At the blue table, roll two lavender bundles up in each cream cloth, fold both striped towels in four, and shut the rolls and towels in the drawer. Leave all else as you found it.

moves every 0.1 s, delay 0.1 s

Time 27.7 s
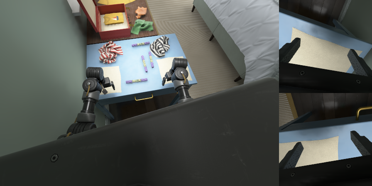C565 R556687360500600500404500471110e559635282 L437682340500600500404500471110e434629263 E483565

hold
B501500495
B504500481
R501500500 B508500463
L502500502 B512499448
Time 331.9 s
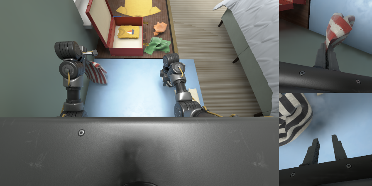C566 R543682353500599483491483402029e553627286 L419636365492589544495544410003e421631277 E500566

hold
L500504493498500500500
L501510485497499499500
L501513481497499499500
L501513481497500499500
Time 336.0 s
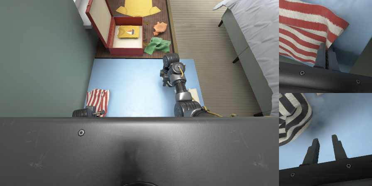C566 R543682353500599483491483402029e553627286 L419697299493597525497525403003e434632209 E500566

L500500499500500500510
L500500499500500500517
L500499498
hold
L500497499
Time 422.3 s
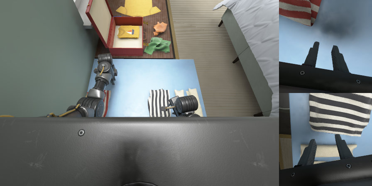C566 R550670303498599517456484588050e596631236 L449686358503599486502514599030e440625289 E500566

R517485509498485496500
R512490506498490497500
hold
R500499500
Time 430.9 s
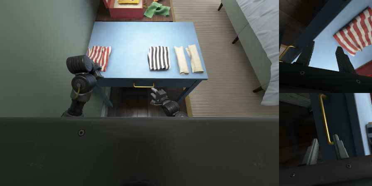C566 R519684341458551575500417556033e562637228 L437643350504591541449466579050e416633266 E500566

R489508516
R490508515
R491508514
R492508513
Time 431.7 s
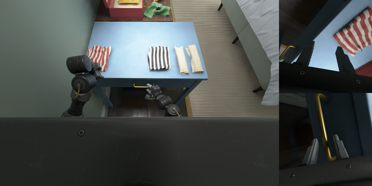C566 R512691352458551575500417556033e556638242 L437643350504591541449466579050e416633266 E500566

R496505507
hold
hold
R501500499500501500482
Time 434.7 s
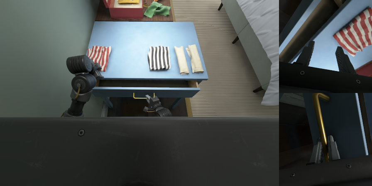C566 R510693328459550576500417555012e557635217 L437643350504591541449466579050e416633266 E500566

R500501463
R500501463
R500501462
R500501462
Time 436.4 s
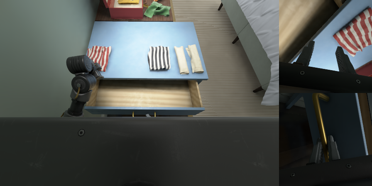C566 R510693295459550576500417555012e558624192 L437643350504591541449466579050e416633266 E500566

R501501489
hold
hold
R501501486
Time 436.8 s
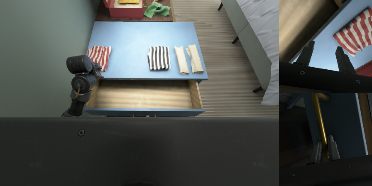C566 R510693293459550576500417555012e558623191 L437643350504591541449466579050e416633266 E500566

R501501479
R501501473
R501501473
R501501474
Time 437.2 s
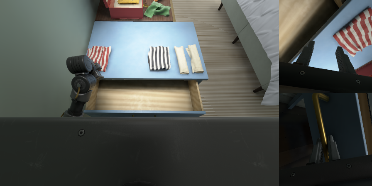C566 R510693289459550576500417555012e559621188 L437643350504591541449466579050e416633266 E500566

R501501475
R501501476
R501501477
R501501483
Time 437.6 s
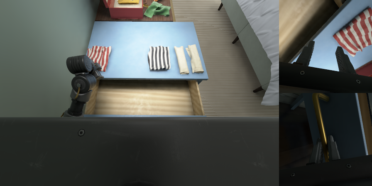C566 R510693281459550576500416555012e559617183 L437643350504591541449466579050e416633266 E500566

hold
hold
R501501493
hold
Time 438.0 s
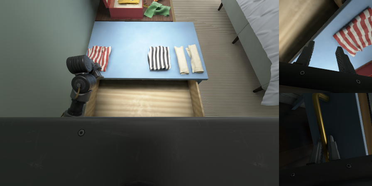C566 R510693279459550576500417555012e559617182 L437643350504591541449466579050e416633266 E500566

R501501490
R501501484
R501501478
R501501475
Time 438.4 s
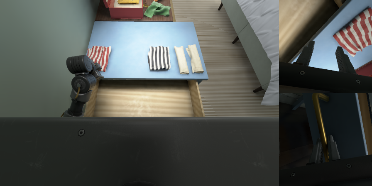C566 R510693277459550576500417555012e559616181 L437643350504591541449466579050e416633266 E500566

R501501476
R501501477
R501501481
hold
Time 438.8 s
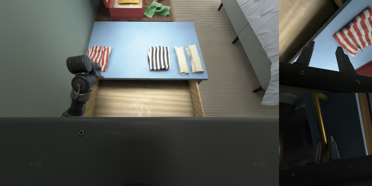C566 R510693270459550576500416555012e560613177 L437643350504591541449466579050e416633266 E500566

hold
hold
R501501494499500500510
R501501495499500500522
R501501496
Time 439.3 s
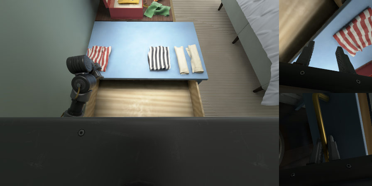C566 R509693269459550576500417555017e560613177 L437643350504591541449466579050e416633266 E500566

R502499498
R505495496
R508491488
R510488483
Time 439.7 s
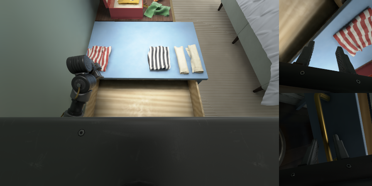C566 R511691267459551576500417556034e561610175 L437643350504591541449466579050e416633266 E500566

R510488482
R506492489
hold
hold
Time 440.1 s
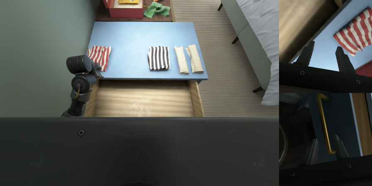C566 R514688262459551576500417556034e563606172 L437643350504591541449466579050e416633266 E500566

hold
hold
R515489503501499494504
R531478507501498487508e516486489
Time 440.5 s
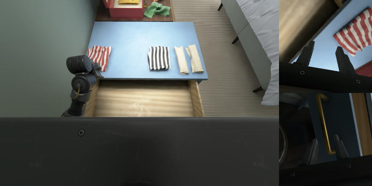C566 R514688262459551576500417556034e563606171 L437643350504591541449466579050e416633266 E500566

R539471509501498483500e519481486
R538469509501498483504e515481487
R537467508501498484500e512480487
R536466508501498485504
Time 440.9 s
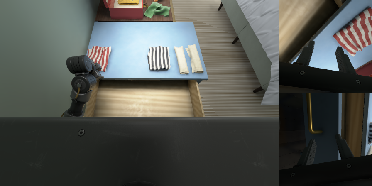C566 R529676266469558575479419554045e570600166 L437643350504591541449466579050e416633266 E500566

R534467510501498485500
R532471513501498485504
R527479519501496485500
R523486525501494485503
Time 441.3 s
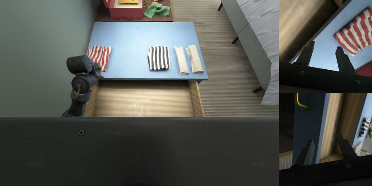C566 R544663271480564574458426552053e575594163 L437643350504591541449466579050e416633266 E500566

R519491530502493485500
R518494533502493485503
R516495534501493485500
R516494534501494485504
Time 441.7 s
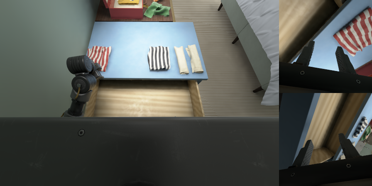C566 R551660282486565574440434546059e576600168 L437643350504591541449466579050e416633266 E500566

R516492532501494486500
R516491530500494486503
R517489529500494486500
R517488529500495487503
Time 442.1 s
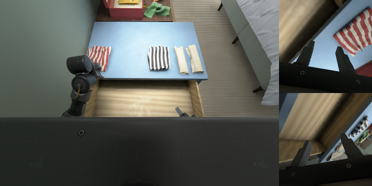C566 R559656297493567574422450539066e575614180 L437643350504591541449466579050e416634266 E500566

R516489529500495487500
R515490530499495487500
R514494533497494487500
R513499536496494488504
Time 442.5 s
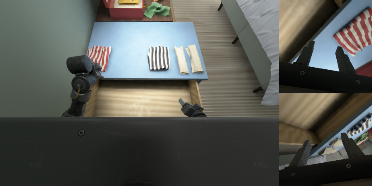C566 R565652310500569572412466533069e573624193 L437643350504591541449466579050e416634266 E500566

R512502540495494489500 L500500500
R511502541495494489500
R510498542495493489500
R508496541494493490503e491518556
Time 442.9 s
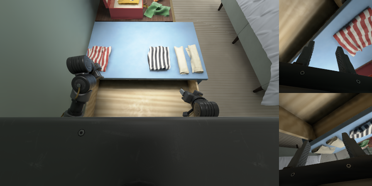C566 R569653324505573568406480527073e572631209 L437643350504591541449466579050e416633266 E500566

R509492542494493491500
R508490541494493492500
R508489541494493492500e500505558
R506491541493493493500e497502558
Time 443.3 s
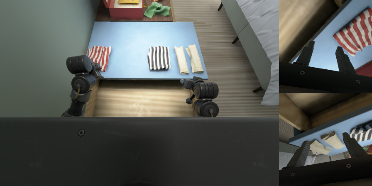C566 R572650341507578562402495518076e570637232 L437643350504591541449466579050e416633266 E500566

R506496541492494495500e496498557
R505502542492496498500e493495556
R505506542491498500500
R504507541491498500500
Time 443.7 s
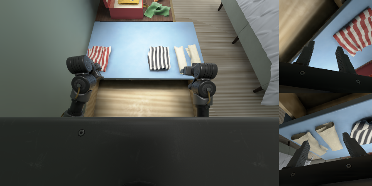C566 R575649360507585552401502511076e568636261 L437643350504591541449466579050e416633266 E500566

R502505540491498500500
R501503539491497501500
R500499538491497501500
R498497537491496502500
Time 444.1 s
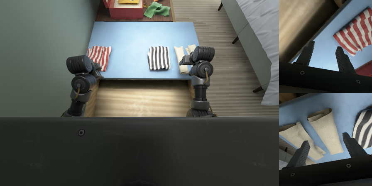C566 R576651375505590542400502507076e567631277 L437643350504591541449466579050e416633266 E500566

R497494535491496502500
R496492532492496502500
R498493519495497501500
R499497506
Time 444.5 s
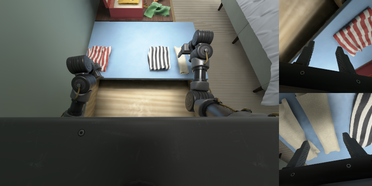C566 R574649388501595531400500501076e566621296 L437643350504591541449466579050e416633266 E500566

hold
hold
hold
R501509504500501500500
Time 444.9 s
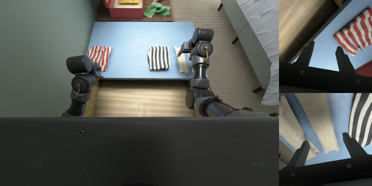C566 R574648389500595531400500501076e565619298 L437643350504591541449466579050e416633266 E500566

R502519507500502500500
R502523508500502500500
R502523507
R501519506501501500500
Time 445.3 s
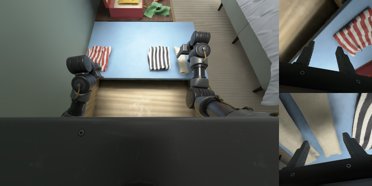C566 R575657392501595531400500503076e566619299 L437643350504591541449466579050e416633266 E500566

R500516505
R500514504
R500514504
R500514504
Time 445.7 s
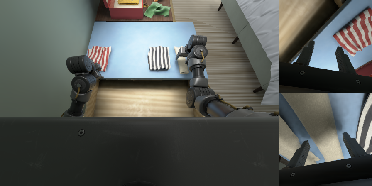C566 R575662394501595531400500504076e566618300 L437643350504591541449466579050e416633266 E500566

R500513504
R500508502
hold
hold
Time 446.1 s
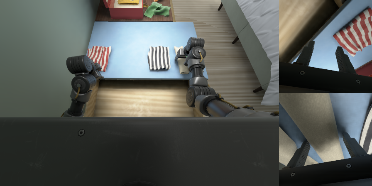C566 R575667395501595531400500504076e566618300 L437643350504591541449466579050e416633266 E500566

R500499500500500500497
R500500500500500500496
hold
R500500500500500500497
hold
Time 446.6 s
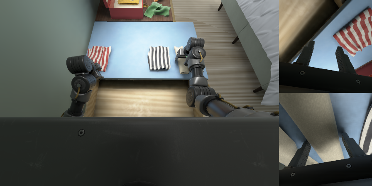C566 R575667395501595531400500504069e566618300 L437643350504591541449466579050e416633266 E500566

R500499500500500500497
hold
R500500500500500500497
R500500500
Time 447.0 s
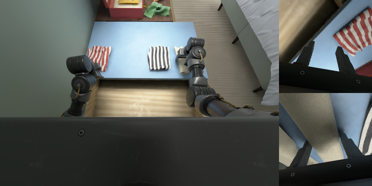C566 R575667395501595531400500504063e566618300 L437643350504591541449466579050e416633266 E500566

R500500500500500500497
hold
R500500500500500500497
hold
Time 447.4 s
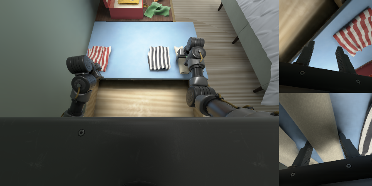C566 R575667395501595531400500504057e566618301 L437643350504591541449466579050e416633266 E500566

R500500500500500500497
hold
R500499500500500500497
hold
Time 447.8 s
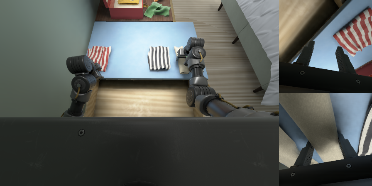C566 R575667395501595531400500504052e566618301 L437643350504591541449466579050e416633266 E500566

R500500500500500500497
hold
hold
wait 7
Re508499500
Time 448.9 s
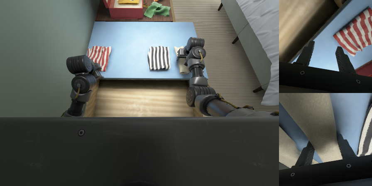C566 R575667395501595531400500504050e566618301 L437643350504591541449466579050e416633266 E500566

Re513499501
Re515498501
Re513497503
Re514495504
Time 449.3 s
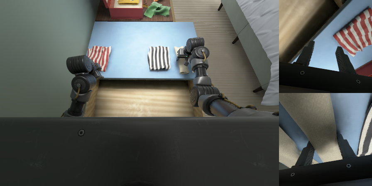C566 R575667395501595531400500504050e570617301 L437643350504591541449466579050e416634266 E500566

Re514494505
Re515492506
R500500500e515491507
Re516490508
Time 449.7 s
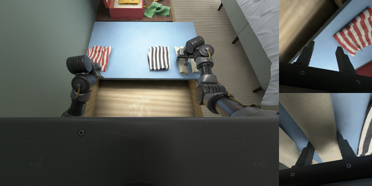C566 R575667395501595531400500504050e576615302 L437643350504591541449466579050e416634266 E500566

Re516489509
Re516487509
Re516485510
Re516485510
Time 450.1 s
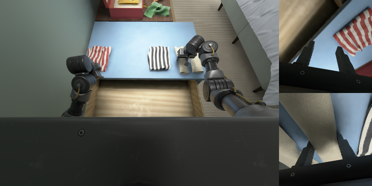C566 R575667395501595531400500504050e585609306 L437643350504591541449466579050e416633266 E500566

Re516484510
R500500500e515483511
Re514482511
Re513482510
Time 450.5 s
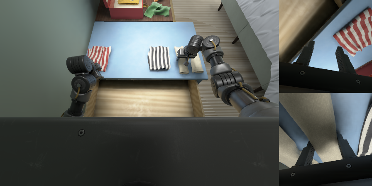C566 R575666395501595531400500504050e589604309 L437643350504591541449466579050e416633266 E500566

Re512481510
Re510481510
Re509482510
Re508481510
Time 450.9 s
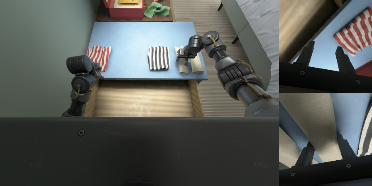C566 R575667395501595531400500504050e595595314 L437643350504591541449466579050e416634266 E500566

Re507481510
Re506481510
R499499499e506483508
R499492497500499500500e508488504
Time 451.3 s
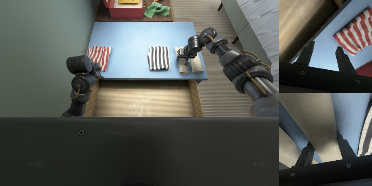C566 R575666395501595531400500504050e598589317 L437643350504591541449466579050e416633266 E500566

R498485495
R498480495501499500500
R498479494501499500500
R498481491501498500500e512493497
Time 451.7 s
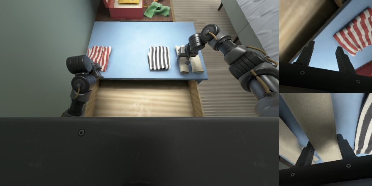C566 R574659393501595532400500502050e603585317 L437643350504591541449466579050e416633266 E500566

R497485487e513494496
R496490481
R495494475
R495497470
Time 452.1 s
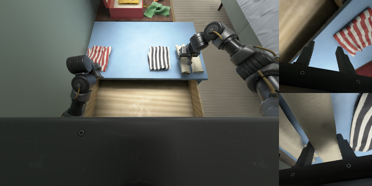C566 R573655387500594533400500501050e607584315 L437643350504591541449466579050e416633266 E500566

R494499467e516502488
R493500467e517495491
R494500466e516494491
R494500465
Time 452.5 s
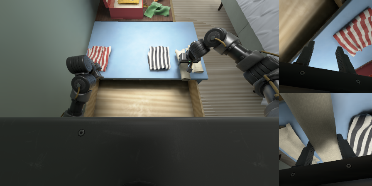C566 R570654372501594533400500501050e615584309 L437643350504591541449466579050e416633266 E500566

R493500465
R493501465
R493501464
R493503463
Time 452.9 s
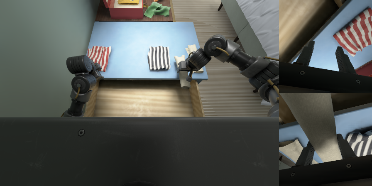C566 R568655358500594533400500501050e619586304 L437643350504591541449466579050e416633266 E500566

R493503461e508499494
R492504460e508492498
R493504460e506488502
R492505459e503488505
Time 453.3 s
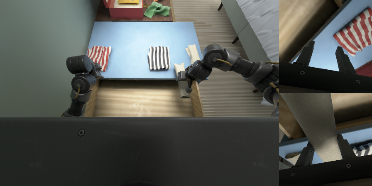C566 R564656341500594533400500501050e622585303 L437643350504591541449466579050e416633266 E500566

R492505460e500489508
R492505463e496490511
R493507467e493493511
R494511473e493499508
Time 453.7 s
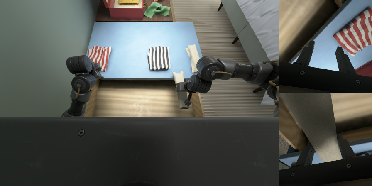C566 R562658328500594533400500501050e621581305 L437643350504591541449466579050e416633266 E500566

R495514480e495510499
R497518487
R498520492
R498523495
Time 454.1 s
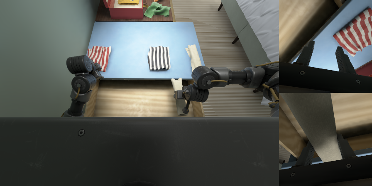C566 R560666320501594533400500501050e619586304 L437643350504591541449466579050e416634266 E500566

R499525497499500500500
R500527498
R500527500
R500528500
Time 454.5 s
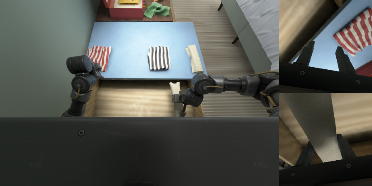C566 R560675319501595532400501501050e621591299 L437643350504591541449466579050e416634266 E500566

R500528500
R500528500499500501500
R500525500e499508494
R500516500e499504498
